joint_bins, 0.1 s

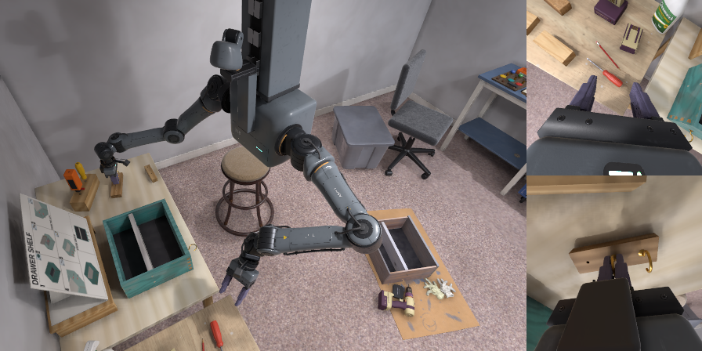R joints 30 26 27 43 -36 -79 26, 505 -576 924, 0 0 -100, -46 -89 0, 9. L joints 81 79 -109 130 -39 -50 -49, 451 362 1116, 63 13 -77, 21 -98 0, 60. Torso joints 785. Base. Camera 720 761 2222, -47 -50 -72, -76 65 5

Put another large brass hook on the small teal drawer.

128 128 128 128 128 128 128 1 128 128 128 128 128 128 128 164 128 128 128 128
